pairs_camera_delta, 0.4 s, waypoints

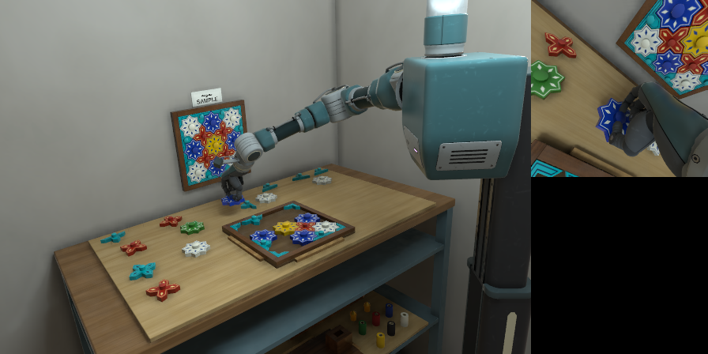R -110 75 1360, 8 94 33, -59 -22 77, 8, tips 18 31 106, 18 63 108, 6 45 63, -10 42 57, -22 41 51. Base. Camera 580, -8 -94 -33

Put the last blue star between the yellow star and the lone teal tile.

position x=+79 y=+11 z=-50 rotation rx=+0.0 ry=+0.9 rz=+0.2 grip=-8 thumb thumb_x=+0 thumb_y=+7 thumb_z=-3 index index_x=+1 index_y=-8 index_z=-4 middle middle_x=+0 middle_y=+0 middle_z=+0 ring ring_x=+0 ring_y=+1 ring_z=-1 little little_x=+0 little_y=+1 little_z=+0 | base forward=+0 left=+0 turn_left=+0.0
